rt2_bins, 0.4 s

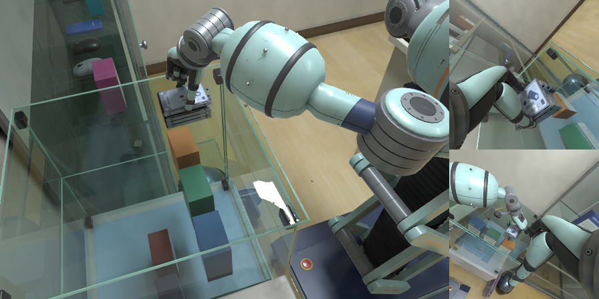R 377 -251 268, 0 0 -100, 100 0 0, 96, tips 15 -12 123, 21 106 124, 4 106 125, -13 107 122. L 601 -242 56, 27 0 -96, 0 100 0, 47, tips 13 -4 125, 16 -86 128, 6 -45 63, -10 -43 56. Camera 692 343 539, -19 -63 -75, -94 33 -4

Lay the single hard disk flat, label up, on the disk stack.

0 128 128 128 128 128 128 0 128 128 128 128 128 128 128 128 128 128 128 128 128 125 121 128 127 130 169 128 128 128 128 128 128 128 128 128 128 128 128
